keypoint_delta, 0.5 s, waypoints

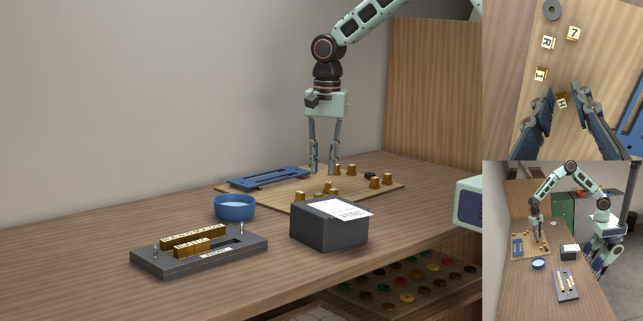R 205 411 1575, 0 100 -1, -96 0 28, 28. Base. Camera 1298, 1 25 97, 100 -2 0

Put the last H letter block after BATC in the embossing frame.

R521518532501500503500500498 B500500500
